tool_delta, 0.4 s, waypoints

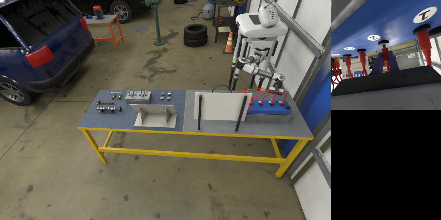R 871 1172 1232, -39 58 -72, 88 2 -47, 16. Base. Camera 1356, -7 69 72, 100 10 0

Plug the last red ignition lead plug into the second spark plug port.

R508500505500501500484
